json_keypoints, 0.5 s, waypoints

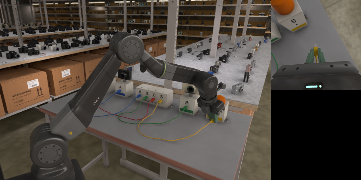R 778 -77 87, 42 5 -91, 12 -99 0, 13. Base. Camera 42 -687 570, 43 83 -35, 89 -46 0
{"arm": {"points": [728.3, -82.6, 196.2, 776.4, -60.2, 87.3, 780.3, -93.3, 87.3]}, "base": [0.0, 0.0, 0.000]}

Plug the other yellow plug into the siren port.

{"arm": {"points": [770.7, -53.5, 188.8, 811.8, -21.7, 80.2, 820.9, -39.8, 80.2]}, "base": [-0.3, 0.2, 0.000]}
